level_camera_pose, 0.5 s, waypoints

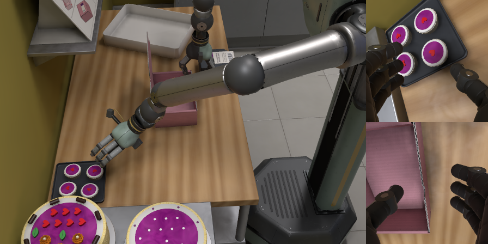R 35 1046 1238, -7 100 1, 100 7 6, 59, tips 0 -39 145, 23 37 146, 0 37 147, -23 38 146. L -266 1074 876, -69 71 -15, 35 51 79, 58, tips 0 39 145, 23 -37 147, 0 -37 146, -23 -37 147. Base. Camera 1992, -1 73 69, 100 2 0
R509762559493600501600507506059t500500500i500500500m500500500r500500500 L434768469431571485535551579058t500500500i500500500m500500500r500500500 B500500500

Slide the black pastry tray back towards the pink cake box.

R512762557493600501600507506060i500501500m500501500 L434768469431571485535551579059i500499500m500499500r500499500 B511492500
